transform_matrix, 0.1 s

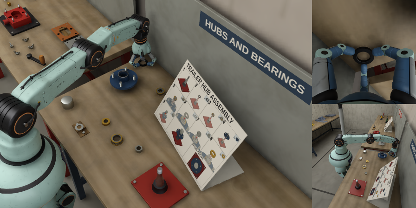R 680 239 0, 6 2 -100, -50 87 -2, 45, tips 0 -32 134, 25 15 132, -27 15 133. Base. Camera -95 -913 1242, 40 54 -75, 80 -60 -1
matrix: -0.863 -0.501 0.056 0.680 -0.501 0.865 0.015 0.239 -0.056 -0.015 -0.998 0.000; gripper: 0.045; thumb: 0.000 -0.032 0.134; index: 0.025 0.015 0.132; middle: -0.027 0.015 0.133
base: 0.000 0.000 0.000

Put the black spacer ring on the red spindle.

matrix: -0.863 -0.501 0.057 0.680 -0.501 0.865 0.015 0.239 -0.057 -0.016 -0.998 -0.002; gripper: 0.029; thumb: 0.000 -0.028 0.133; index: 0.018 0.011 0.129; middle: -0.017 0.010 0.128
